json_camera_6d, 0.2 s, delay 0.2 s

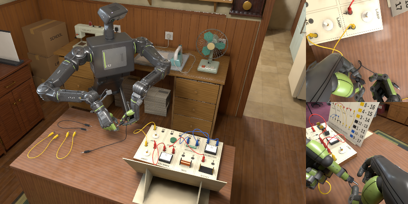R -197 139 1404, 52 53 67, 24 65 -72, 12, tips 18 28 106, 18 66 107, 6 43 74, -10 41 64, -22 39 58. L -168 114 1395, -82 54 18, -56 -70 -44, 0, tips 12 -38 124, 18 -58 126, 6 -45 63, -11 -43 56, -22 -41 51. Base. Camera 1827, 1 -82 -58
{"right": {"position": [-0.197, 0.139, 1.404], "rotation": [0.818, -0.536, -0.212, 0.244, 0.655, -0.715], "gripper": 0.012, "thumb": [0.018, 0.028, 0.106], "index": [0.018, 0.066, 0.107], "middle": [0.006, 0.043, 0.074], "ring": [-0.010, 0.041, 0.064], "little": [-0.022, 0.039, 0.058]}, "left": {"position": [-0.168, 0.114, 1.395], "rotation": [0.114, 0.464, -0.878, -0.563, -0.698, -0.442], "gripper": 0.000, "thumb": [0.012, -0.038, 0.124], "index": [0.018, -0.058, 0.126], "middle": [0.006, -0.045, 0.063], "ring": [-0.011, -0.043, 0.056], "little": [-0.022, -0.041, 0.051]}, "base": [0.000, 0.000, 0.000]}

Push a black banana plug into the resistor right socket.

{"right": {"position": [-0.276, 0.163, 1.379], "rotation": [0.897, -0.439, -0.059, 0.258, 0.625, -0.737], "gripper": 0.013, "thumb": [0.018, 0.027, 0.106], "index": [0.018, 0.067, 0.107], "middle": [0.006, 0.043, 0.074], "ring": [-0.010, 0.041, 0.065], "little": [-0.021, 0.039, 0.060]}, "left": {"position": [-0.156, 0.102, 1.392], "rotation": [-0.082, 0.456, -0.886, -0.621, -0.719, -0.313], "gripper": 0.000, "thumb": [0.018, -0.061, 0.115], "index": [0.020, -0.034, 0.115], "middle": [0.006, -0.045, 0.063], "ring": [-0.010, -0.043, 0.056], "little": [-0.021, -0.041, 0.051]}, "base": [0.000, 0.000, 0.000]}
